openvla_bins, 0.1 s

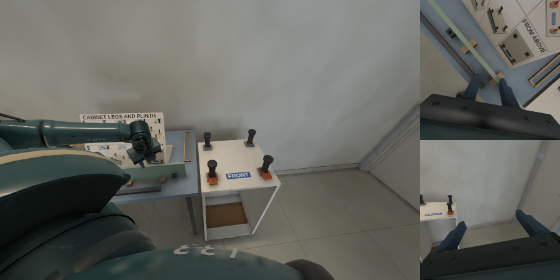R 474 293 62, 33 -50 80, 89 -13 -44, 110. L -273 98 618, -21 59 78, 72 -44 54, 40. Base. Head 33 39. Camera 1334, 0 -78 -63

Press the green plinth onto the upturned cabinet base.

128 128 128 128 128 128 255 120 129 129 129 109 115 94 128 128 128 128 128
